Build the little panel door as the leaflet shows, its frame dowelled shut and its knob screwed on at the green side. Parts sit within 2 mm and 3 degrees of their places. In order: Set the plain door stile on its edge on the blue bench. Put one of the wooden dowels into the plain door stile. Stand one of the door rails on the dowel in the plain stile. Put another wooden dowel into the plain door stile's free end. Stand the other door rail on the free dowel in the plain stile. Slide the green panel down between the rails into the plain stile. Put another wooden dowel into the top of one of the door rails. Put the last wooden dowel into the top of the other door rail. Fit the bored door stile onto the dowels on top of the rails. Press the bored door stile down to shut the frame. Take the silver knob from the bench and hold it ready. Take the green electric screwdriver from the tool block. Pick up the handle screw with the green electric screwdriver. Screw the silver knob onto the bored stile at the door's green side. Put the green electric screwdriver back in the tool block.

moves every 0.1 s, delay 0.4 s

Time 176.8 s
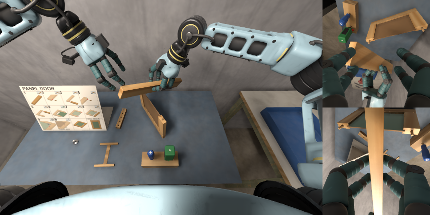C555 R494584335456590502543523413013t518485630i519515631m481517631r481487630e588538298 L460567326538593498488507599068t518542631i519458631m481462631r481542631e389537274 E500555

R485522513488561483500 L457500468509561517500
R486524513491561483500 L463500472507554515500
R487528512493557484500 L470500477505545513500
R490532509496544488500 L481500484503529509500
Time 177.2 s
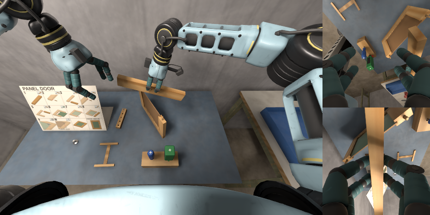C555 R490592341475597502483497402013t518486629i519515631m481516631r481487630e573533301 L446567316520598498551492585068t518542631i519458631m481458631r481542631e384538267 E500555

R494534505498529492500 L491500491501516505500
R498526502
R501515500500506499500
hold
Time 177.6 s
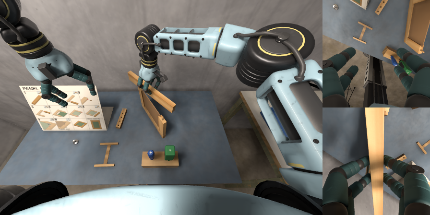C555 R486600345495600501427497432013t518486629i519515631m481516631r481487630e554534303 L435568308503600500590497544068t518542631i519458631m481458631r481542631e381540260 E500555

hold
hold
hold
hold
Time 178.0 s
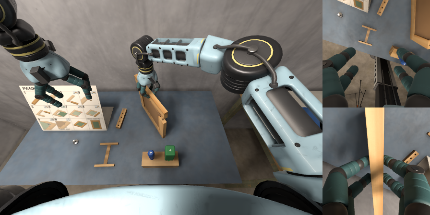C555 R485608346500600500415500447013t518486629i519515631m481516631r481487630e546539302 L433568306500600500593500535068t518542631i519458631m481458631r481542631e380540259 E500555

hold
hold
hold
R502498498 L502499498
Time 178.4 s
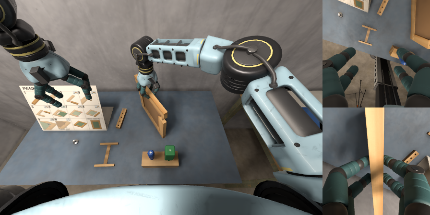C555 R485608346500600500415500447013t518486629i519515631m481516631r481487630e546539302 L433568306500600500593500536068t518542631i519458631m481458631r481542631e380540259 E500555

R503498498 L503498498
hold
hold
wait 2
Lt500496500i500503500m500504500r500496500
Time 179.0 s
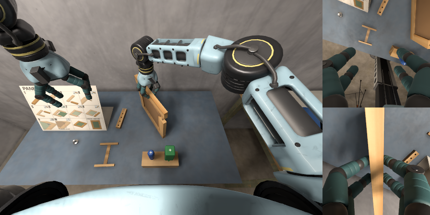C555 R485608346500600500415500447013t518486629i519515631m481516631r481487630e547539302 L433568306500600500593500536068t518542631i519458631m481458631r481542631e380540259 E500555

R502500499500501501500 Lt500495500i500505500m500505500r500495500
R502503498499502502500 Lt500495500m500505500r500495500
R502505498 Lt500495500i500505500m500505500r500495500
R502506498499502502500 Lt500495500i500505500m500505500r500495500
R502506499 Lt500495500i500505500m500505500r500495500
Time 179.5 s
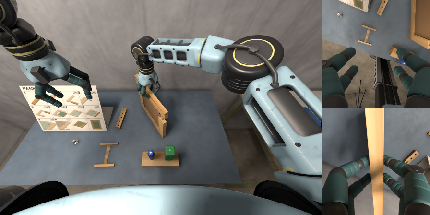C555 R485608346500600500415500447013t518486629i519515631m481516631r481487630e547539302 L433568306500600500593500536067t519541631i519458631m481459631r481542631e380540259 E500555

R502506499 Lt500495500i500505500m500505500r500495500
R501506499 Lt500495500i500505500m500505500r500495500
R501506499t500523488i500461472 Lt500495500i500505500m500505500r500495500
R501506498 Lt500495500i500505500m500505500r500495500
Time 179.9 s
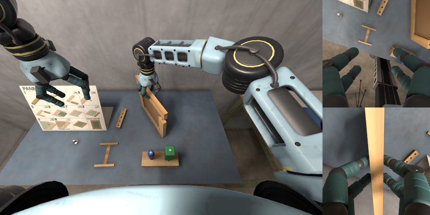C555 R485610346499600499414498448013t518486629i519515631m481516631r481487630e548540303 L433568306500600500593500536055t519535631i519463631m481464631r481536631e380540259 E500555

R502506498 Lt500495500i500505500m500505500r500495500
R502508498 Lt500495500i500505500m500505500r500495500
R502509499 Lt500495500i500505500m500505500r500495500
R502510499 L502500500t500495500i500505500m500505500r500495500
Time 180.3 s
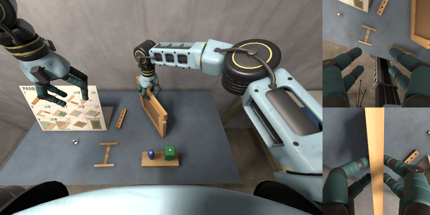C555 R485612346498600499414497449013t518486630i519515631m481516631r481487630e548541303 L433568306500600500593500536044t519529631i519469631m481470631r481531631e380540259 E500555

R502511498 Lt500495500i500505500m500505500r500495500
R501513498 Lt500495500i500505500m500505500r500495500
R501514498 Lt500495500i500505500m500505500r500495500
R501515499t500525487i500462474m500461474r500537475 Lt500495500i500505500m500505500r500495500
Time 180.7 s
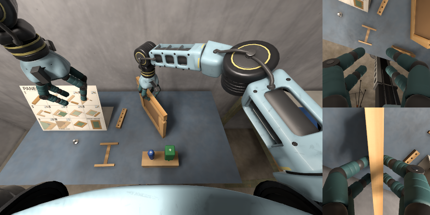C555 R485613347498600499414498449013t518486630i519515630m481516631r481487630e548542303 L433568306500600500593500536033t519523631i519474631m481475631r481525631e380540260 E500555

R502516499 Lt500495500i500505500m500505500r500495500
R502517499 Lt500495500i500505500m500505500r500495500
R501500501500500500500 L501500501t500495500i500505500m500505500r500495500
R501499500 Lt500495500i500505500m500505500r500495500
